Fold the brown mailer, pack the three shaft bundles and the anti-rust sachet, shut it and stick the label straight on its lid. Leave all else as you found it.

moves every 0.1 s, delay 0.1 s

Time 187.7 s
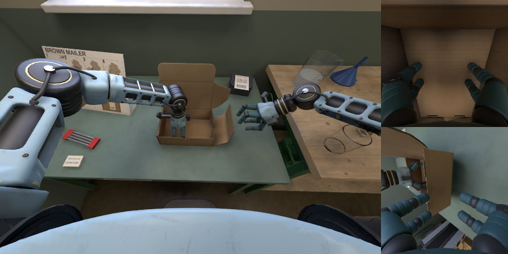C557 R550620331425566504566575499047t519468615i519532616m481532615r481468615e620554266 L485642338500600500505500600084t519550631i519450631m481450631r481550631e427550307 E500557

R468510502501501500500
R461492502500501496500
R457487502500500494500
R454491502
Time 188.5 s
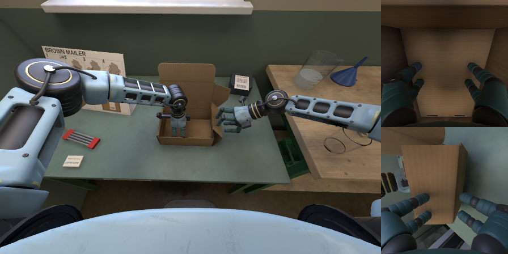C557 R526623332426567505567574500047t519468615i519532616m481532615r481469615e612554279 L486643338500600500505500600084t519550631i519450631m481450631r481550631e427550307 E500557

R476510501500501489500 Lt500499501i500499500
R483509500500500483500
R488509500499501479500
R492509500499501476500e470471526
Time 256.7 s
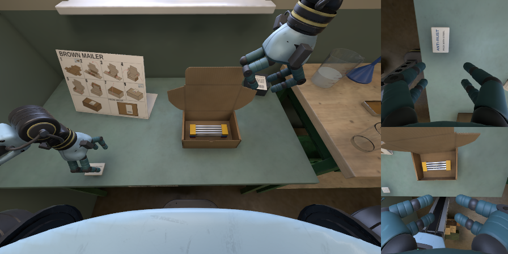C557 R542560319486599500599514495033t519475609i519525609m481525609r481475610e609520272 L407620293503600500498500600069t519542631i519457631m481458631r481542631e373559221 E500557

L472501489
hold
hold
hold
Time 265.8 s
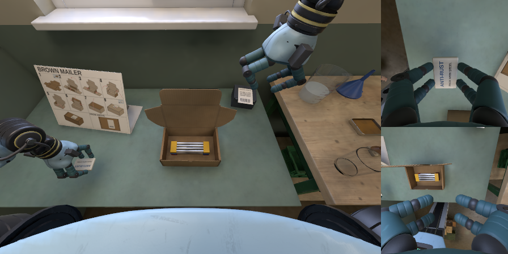C557 R542560319486599501599514495033t519475609i519525609m481525609r481475610e609520272 L399625291500600500498500600042t519531630i519472630m481473630r481531631e374555221 E500557

hold
hold
hold
hold
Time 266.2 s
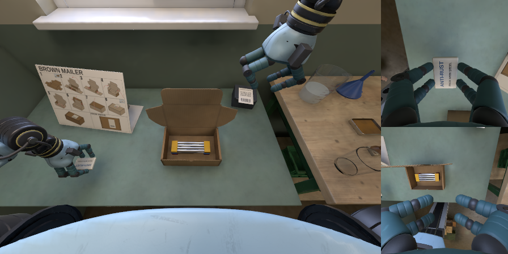C557 R542560319486599500599514495033t519475609i519525609m481525609r481475610e608520272 L399625291500600500498500600042t519531630i519472630m481473630r481531631e373555220 E500557

hold
hold
hold
L522499505
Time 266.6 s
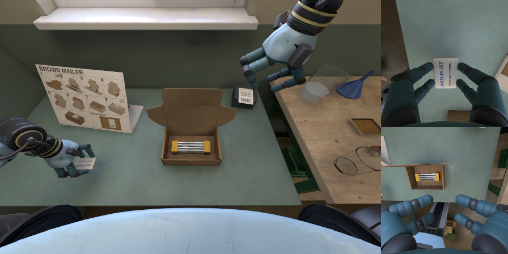C557 R542560319486599500599514495033t519475609i519525609m481525609r481475610e609520272 L399625291500600500498500600042t519531630i519472630m481473630r481531631e373555221 E500557

L544498510
L562498515
L568497517
L570497517
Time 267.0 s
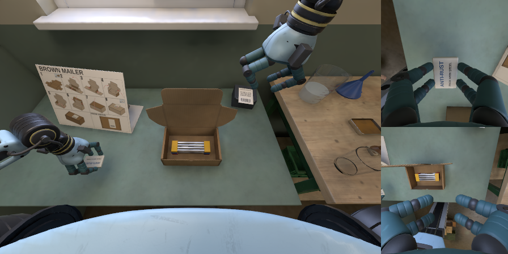C557 R542560319486599500599514495033t519475609i519525609m481525609r481475610e609520272 L415625295499600500498500600042t519531630i519472630m481473630r481531631e371553236 E500557

L570497517
L571497516501501499500e516489583
L571497516i500508499r500487497e526488582
L571497516e534489580
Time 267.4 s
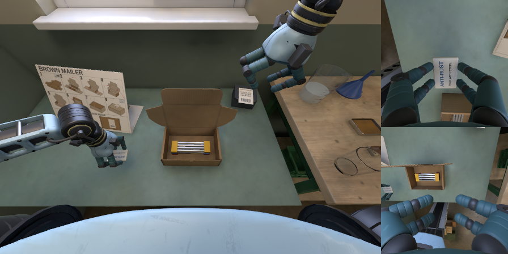C557 R542560319486599500599514495033t519475609i519525609m481525609r481475610e609520272 L434625300499600500498500600042t519531630i519472630m481473630r481531631e375550262 E500557

L570497516500501499500e541490575
L571497516
L571497516
L571497516
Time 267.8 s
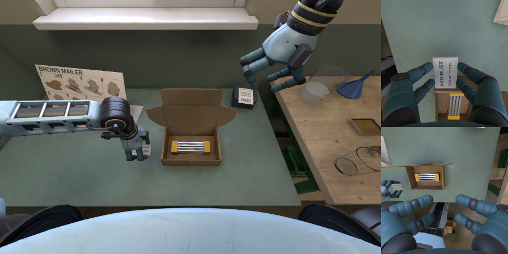C557 R542560319486599500599514495033t519475609i519525609m481525609r481475610e609520272 L456624306499600499499501600042t519530630i519472631m481473630r481531631e389548285 E500557

L570497516
L570497516501501499500
L570497516e562501534
L570497516
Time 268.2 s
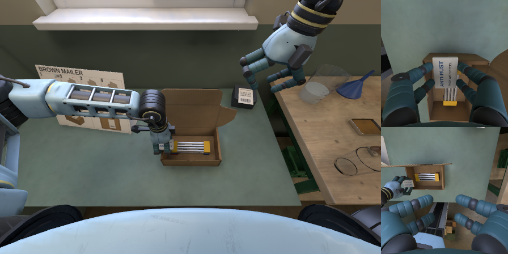C557 R542560319486599500599514495033t519475609i519525609m481525609r481475610e609520272 L478623311498600499500501600042t519530630i519472631m481473630r481531631e409549300 E500557

L567497515
L549497510
hold
hold
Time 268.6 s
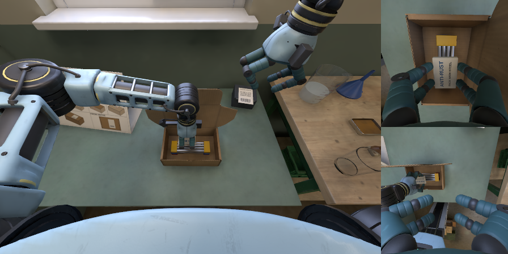C557 R542560319486599500599514495033t519475609i519525609m481525609r481475610e608520272 L498623315498600499500501600042t519530630i519472631m481473630r481531631e425549305 E500557

L501499500
hold
L500499500500501499500
hold
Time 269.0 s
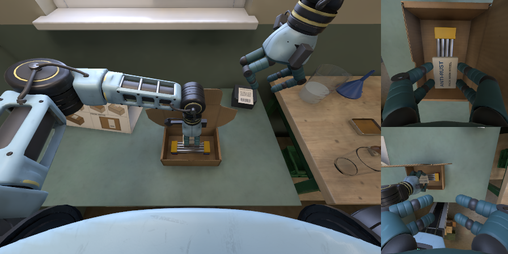C557 R542560319486599500599514495033t519475609i519525609m481525609r481475610e609520272 L499622316499600500500500600042t519530630i519472631m481473630r481531631e426549305 E500557

hold
L499500499
L498508499
L498522499
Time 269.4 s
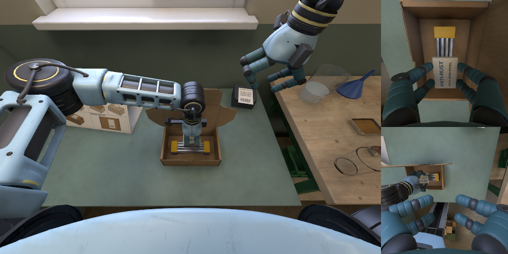C557 R542560319486599500599514495033t519475609i519525609m481525609r481475610e608520272 L499622316500600500501500600042t519530630i519472631m481473630r481531631e426550305 E500557

L499533499
L499535499
L499530499
L499525498
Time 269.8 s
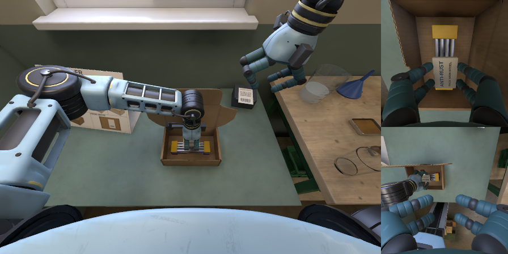C557 R542560319486599500599514495033t519475609i519525609m481525609r481475610e608520272 L499632316500600500501500600042t519530630i519472631m481473630r481531631e427555305 E500557

L499517499
L499510498
hold
hold
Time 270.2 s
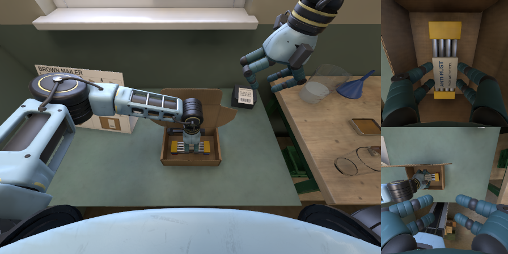C557 R542560319486599500599514495033t519475609i519525609m481525609r481475610e608520272 L499638316500600500501500600042t519530630i519472631m481473630r481531631e428557305 E500557

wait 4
L498499500
hold
hold
L499500499
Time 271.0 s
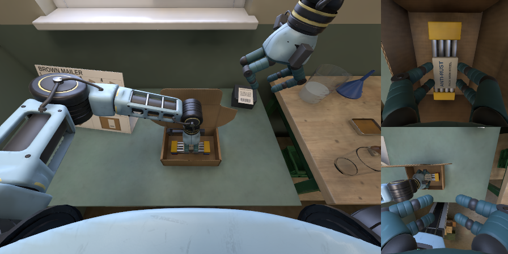C557 R542560319486599500599514495033t519475609i519525609m481525609r481475610e608520272 L499638316500600500501500600042t519530630i519472631m481473630r481531631e428557305 E500557

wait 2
Lt500497500i500505500m500507499r500494499
Lt500501500i500501500m500501500r500501500
Lt500502500i500498500m500498500r500502500
Lt500504500i500496500m500496500r500504500
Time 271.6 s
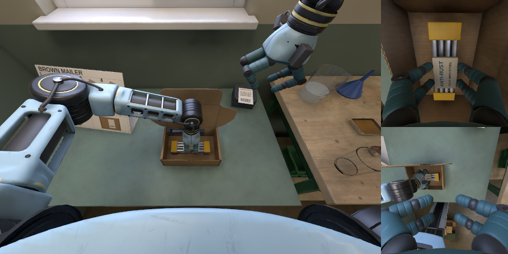C557 R542560319486599500599514495033t519475609i519525609m481525609r481475610e608520272 L499638316500600500501500600045t519532631i519471631m481472631r481533631e428557305 E500557

Lt500506500i500491500m500490500r500506500
Lt500506500m500490500r500506500
Lt500503500m500494500r500503500
Li500498500
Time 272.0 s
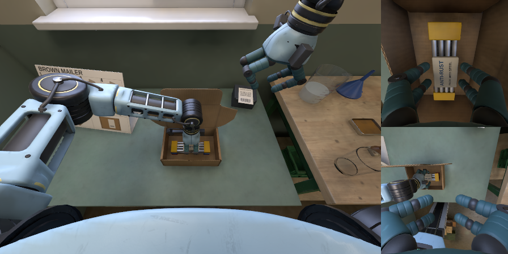C557 R542560319486599500599514495033t519475609i519525609m481525609r481475610e608520272 L499638316500600500501500600059t519538631i519463631m481463631r481538631e428557305 E500557

hold
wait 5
L499494499
L499485499
L499472499
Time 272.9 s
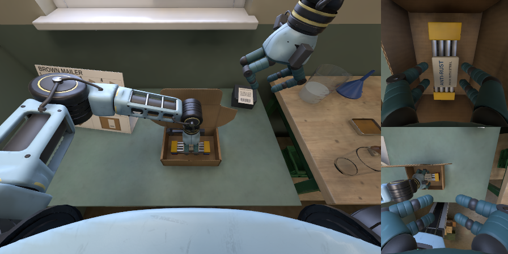C557 R542560319486599500599514495033t519475609i519525609m481525609r481475610e608520272 L499636316500600500501500600060t519538631i519462631m481462631r481538631e427557305 E500557

L499459499
L500459499
L500471499
hold
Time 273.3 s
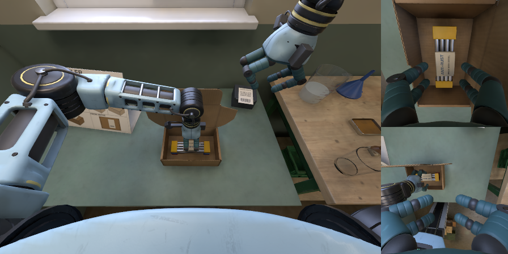C557 R542560319486599500599514495033t519475609i519525609m481525609r481475610e608520272 L499625316500600500501500600060t519538631i519462631m481462631r481538631e425551305 E500557

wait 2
L499499499
Rt500499501i500501501
Rt500494507i500505507m500505507r500495507
Rt500483517i500518517m500518517r500482517
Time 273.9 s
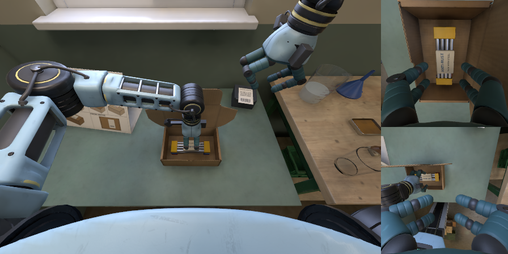C557 R542560319486599500599514495035t519475610i519525610m481525610r481475610e608520272 L499624316500600500501500600060t519538631i519462631m481462631r481538631e425551305 E500557

Rt500470519i500531520m500532520r500468520
Rt500468513i500531515m500531515r500469514 L499500499
Rt500480506i500525506m500524506r500475506
Rt500490501r500487501
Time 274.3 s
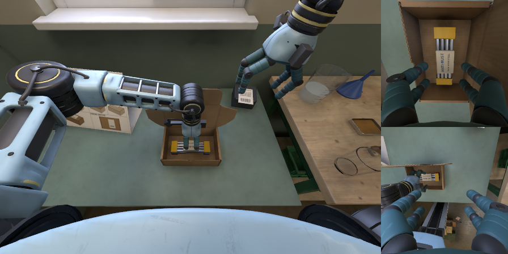C557 R542560319486599500599514495100t519440631i519557631m481557631r481443631e608520272 L499624316500600500501500600060t519538631i519462631m481462631r481538631e425551305 E500557

Rt500496500
hold
R499501499499501500500t500505500i500494500m500494500r500506500 L496498499500500499500t500506500i500494500m500494500r500505500
R502508503496506501500t500512500i500488500m500488500r500512500 L480490497500500493500t500514500i500486500m500486500r500514500
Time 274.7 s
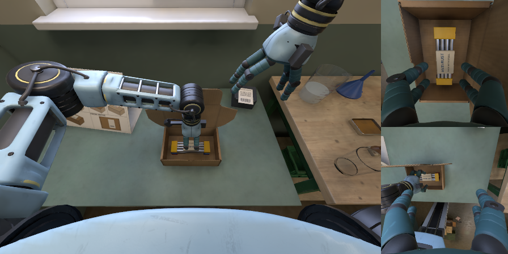C557 R542560319486599500599514495112t519436631i519565631m481564631r481436631e608520272 L499624316500600500501500600062t519539631i519461631m481461631r481539631e425551305 E500557

R504516507492512501500t500511500i500488500m500489500r500512500 L462481495500500486500
R505522511488517502500t500502500i500495501m500495501r500505501e499505506 L446474493500500480500i500491500m500491500e415494463
R505525512486519502500t500513501i500478501m500478501r500522501e497508511 L439471492500500477500e409496449
R506526512486520502500t500504501i500494501m500494501r500506501 L437472493500500477500
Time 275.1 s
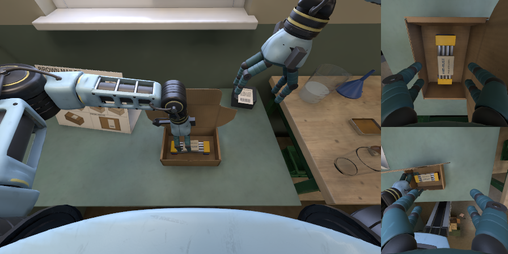C557 R543565321484598493597515481093t519445632i519554632m481554632r481446632e608522274 L488618315515599500501500600086t519552631i519449631m481449631r481551631e402549296 E500557

R508527512486520502500t500514501i500479500m500479500r500521500 L438475495499500477500
R509527513487520503500t500496498i500508498m500508498r500492498 L438482501499500477500
R510528513487519504500t500495498 L437489508499500477500
R509527513487519505500 L436496515500500477500
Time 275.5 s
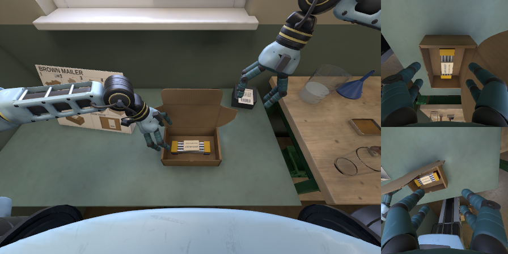C557 R546574326478596482590513458074t519453632i519543632m481543633r481457632e608526278 L469610314540592500501500600088t519552631i519448631m481448631r481552631e380551272 E500557

R509527513487520505500 L437500520500499477500
R509527513488520506500 L443502527500499477500
R510527512489520507500 L451502534500500477500
R510528512489520508500 L463501545500500477500
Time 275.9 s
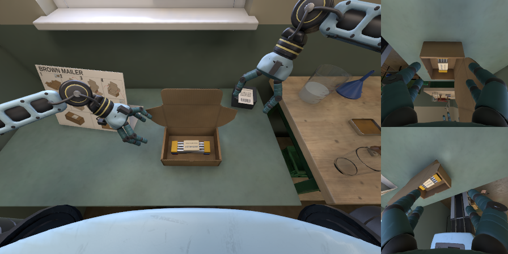C557 R549583330467591474578510438087t519448631i519552631m481551631r481449631e608531280 L450610321563578499501500600088t519552631i519448631m481448631r481552631e374553259 E500557

R510528512489520509500 L473500553500500477500
R510528512489520509500 L481500560501500477500
R510528512490519510500 L486501559501499478500e525517548
R510527511491519510500e504516500 L492501543501499484500e521514536
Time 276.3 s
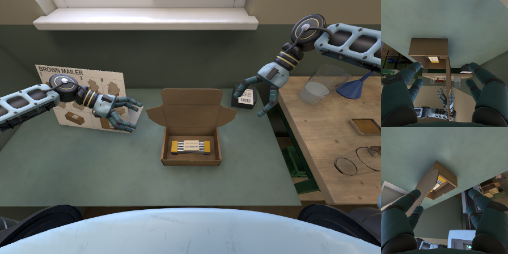C557 R551592334452583471561508421087t519448631i519552631m481552631r481448631e610537280 L441610338581559498502501600088t519552631i519448631m481448631r481552631e379558269 E500557

R510527511492520511500e504516499 L497500523501499491500
R510527510493520511500
R510527510493520512500
R509527510494520513500 L501499499
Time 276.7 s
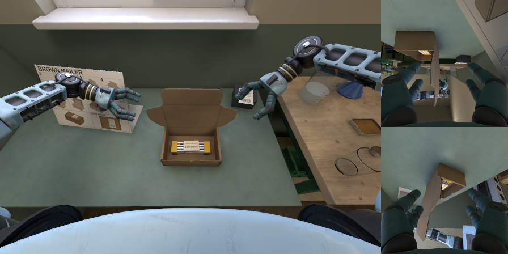C557 R554600338437574476542506409087t519448631i519552631m481552631r481448631e611542279 L439610347587550499501500600088t519552631i519448631m481448631r481552631e382560274 E500557

R509528511494520513500
R509528511495520513500
R509528511495520513500
R509527511495520513500
